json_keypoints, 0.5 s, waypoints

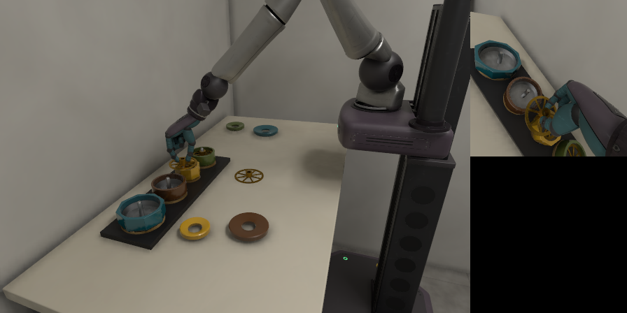R 580 290 107, -1 0 -100, 92 40 -1, 8, tips 15 30 124, 16 61 125, 6 45 62, -10 43 56, -22 42 51. Base. Camera 111 988 490, 35 -83 -42, -93 -37 -5
{"arm": {"points": [580.7, 289.1, 226.8, 567.0, 283.9, 106.8, 592.5, 295.1, 106.7], "thumb": [15.2, 30.2, 124.1], "index": [15.5, 60.7, 124.9], "middle": [6.4, 45.2, 62.3], "ring": [-10.0, 43.1, 55.7], "little": [-22.0, 42.1, 50.6]}, "base": [0.0, 0.0, 0.000]}

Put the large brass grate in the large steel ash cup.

{"arm": {"points": [593.7, 354.6, 216.7, 584.8, 350.7, 96.7, 602.7, 359.5, 96.7], "thumb": [17.4, 43.0, 119.7], "index": [17.6, 48.2, 120.6], "middle": [6.3, 44.4, 62.8], "ring": [-10.1, 43.3, 55.6], "little": [-21.6, 42.1, 50.5]}, "base": [-0.4, 0.6, 0.000]}
